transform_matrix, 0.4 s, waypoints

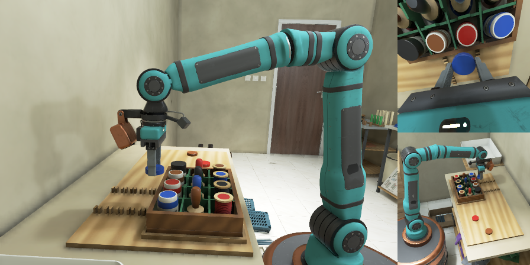R 679 63 129, 0 -1 -100, 12 99 -1, 51. Camera 619 707 366, -9 -97 -21, -100 9 3
matrix: -0.993 0.121 0.003 0.679 0.121 0.993 -0.006 0.063 -0.003 -0.005 -1.000 0.129; gripper: 0.051

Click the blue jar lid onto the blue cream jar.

matrix: -0.993 0.121 0.001 0.642 0.121 0.993 0.000 0.154 -0.001 0.000 -1.000 0.128; gripper: 0.040
